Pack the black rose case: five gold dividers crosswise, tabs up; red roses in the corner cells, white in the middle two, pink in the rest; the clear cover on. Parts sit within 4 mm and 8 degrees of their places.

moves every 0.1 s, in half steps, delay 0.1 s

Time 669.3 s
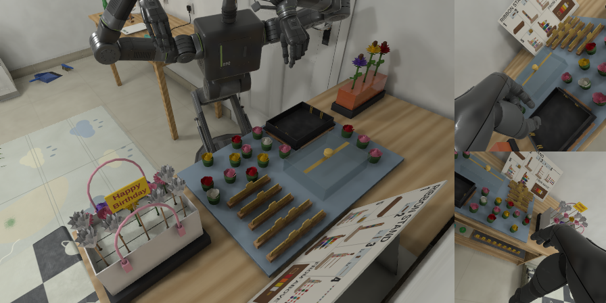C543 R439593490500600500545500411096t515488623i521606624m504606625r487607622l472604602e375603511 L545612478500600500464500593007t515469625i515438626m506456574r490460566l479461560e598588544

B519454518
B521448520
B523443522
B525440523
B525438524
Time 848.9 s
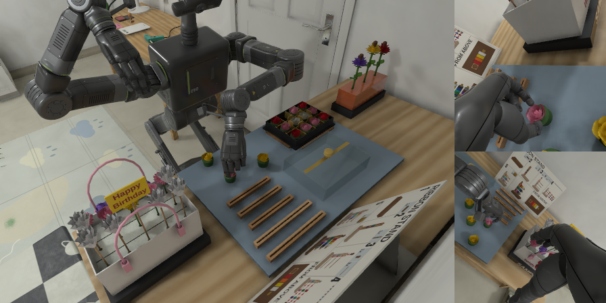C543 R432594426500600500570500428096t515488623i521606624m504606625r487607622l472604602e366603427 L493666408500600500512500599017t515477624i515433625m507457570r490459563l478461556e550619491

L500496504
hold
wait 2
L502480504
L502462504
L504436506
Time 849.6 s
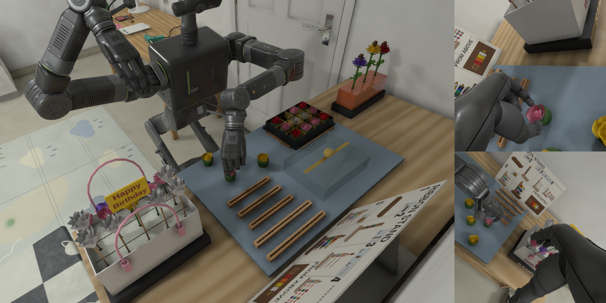C543 R432594426500600500570500428096t515488623i521606624m504606625r487607622l472604602e366603427 L493663408500600500512500599016t515476624i515433625m507457569r490459562l478461556e551618491

L509422515
L525424536
L545440560e546466546
L561466583e567480566
L571482594e574490578
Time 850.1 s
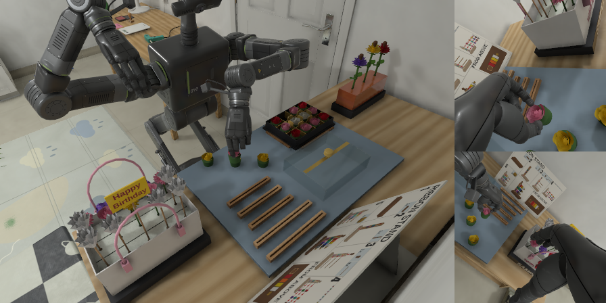C543 R432594426500600500570500428096t515488623i521606624m504606625r487607622l472604602e366603428 L500648418500600499512501599016t515476624i515433625m507457569r490459562l478461556e559610500

L572498600
L572498600
L572500600
L574500600
L574500600e551510613
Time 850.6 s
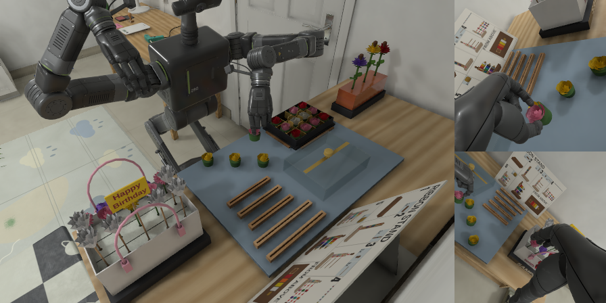C543 R432594426500600500570500428096t515488623i521606624m504606625r487607622l472604602e365603428 L516648440500600499512501599016t515476624i515433625m507457569r490459562l478461556e573612518

L574500600e543510618
L574498600e534512623
L574498600e524518624
L572498598e516522628
L568498596e504518625
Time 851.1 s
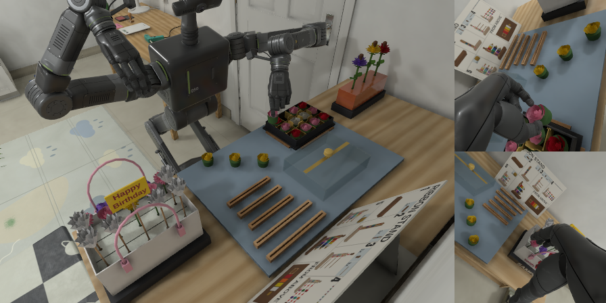C543 R432594426500600500570500428096t515488623i521606624m504606625r487607622l472604602e365603428 L537648466500600499512501599016t515476624i515434625m507457569r490459562l478461556e584616554

L561500585
L551502568
L534506547
L520508530
L509506513t501496499r500500499l501499499
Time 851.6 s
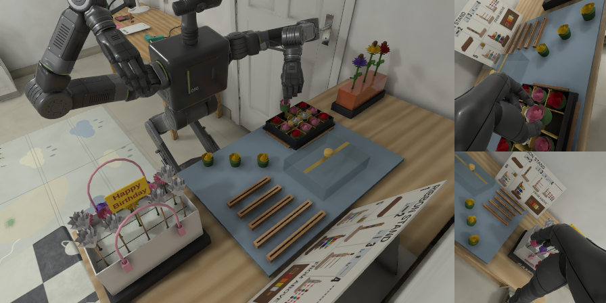C543 R432593427500600500570500428096t515488623i521606624m504606625r487607622l472604602e365603428 L547649481500600499512501599016t515476624i515434625m507457569r490459562l478461556e583620573

L504502504
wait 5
L500498500
hold
hold
L500510500
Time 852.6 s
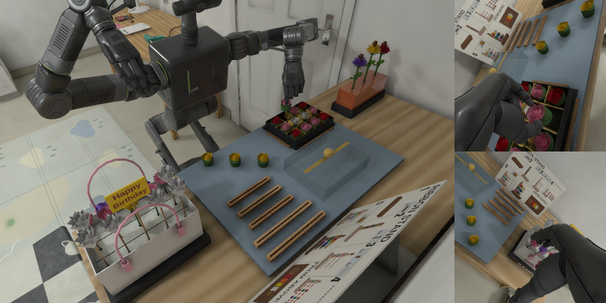C543 R432594426500600500570500428096t515488623i521606624m504606625r487607622l472604602e365603428 L548649482500600500512500599016t516476624i515433625m507457569r490459561l479460555e583620575

L500524498
L500540498
L500550500
L500548500
L500542500
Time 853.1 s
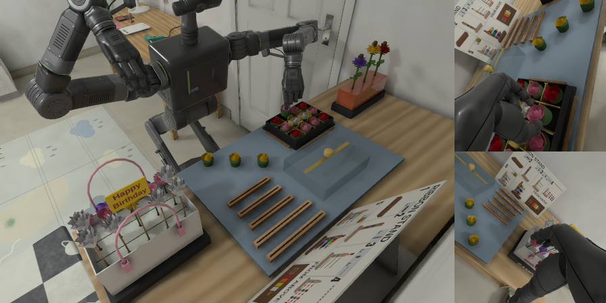C543 R432594426500600500570500428096t515488623i521606624m504606625r487607622l472604602e365603428 L548656481500600500512500599016t516476624i515433625m507457569r490459561l479460555e583623576

L500530500
L500522502t500497500i500503500
L500510502t500499500i500501500
Lt500501500i500499500
Lt500501500
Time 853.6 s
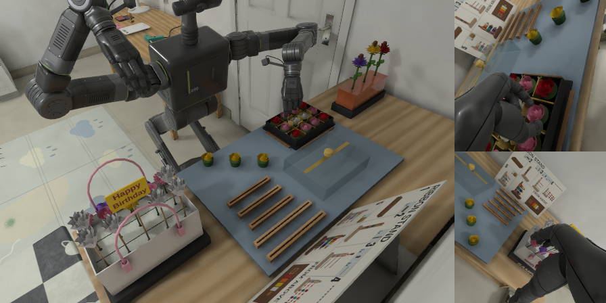C543 R432594426500600500570500428096t515488623i521606624m504606625r487607622l472604602e365603428 L548664481500600500512500599016t516476624i515433626m507457569r490459561l479460555e583626577

Lt500502500i500498500
Lt500503500i500497500
Lt500505500i500493500m500500501r500500501l500500501
Lt500503500m500500502r500500502l500500502
Lm500500504r500501503l500501503
